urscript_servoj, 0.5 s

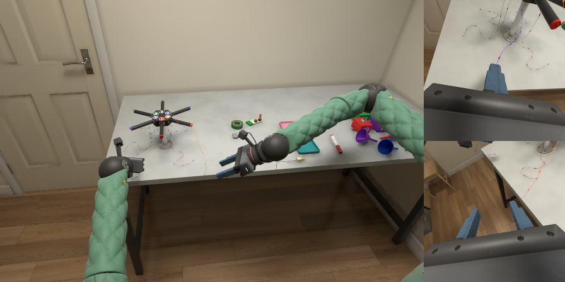R joints 94 44 -96 123 -139 52 68, 765 -12 924, 68 46 -57, 53 -85 -5, 60. L joints 77 37 -73 75 -82 41 -25, 1061 153 889, 53 -65 -54, -78 -63 0, 0. Torso joints 518. Camera 305 541 1582, 54 -59 -60, -73 -68 1
servoj([1.6371, 0.7643, -1.6830, 2.1549, -2.4187, 0.9037, 1.1926]) # right
rq_move(116) # right
servoj([1.3383, 0.6544, -1.2784, 1.3008, -1.4249, 0.7087, -0.4447]) # left
rq_move(255) # left
set_torso([0.518])

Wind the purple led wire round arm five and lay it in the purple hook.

servoj([1.6361, 0.7637, -1.6832, 2.1537, -2.4189, 0.9032, 1.1922]) # right
servoj([1.4683, 0.6187, -1.2963, 1.2702, -1.5099, 0.7448, -0.2686]) # left
